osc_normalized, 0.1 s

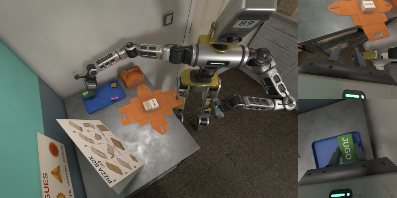R 184 -839 909, 28 -41 -87, -82 -57 1, 41. L 293 -40 926, 2 -72 -69, -100 -2 0, 40. Base. Camera 723 -297 1696, -55 -9 -83, -11 99 -4

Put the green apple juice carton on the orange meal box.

[0.021, 0.097, 0.079, -0.044, 0.128, 0.188, 0.35, 0.000, 0.000, 0.000, 0.000, 0.000, 0.000, 0.28, 0.000, 0.000, 0.000]
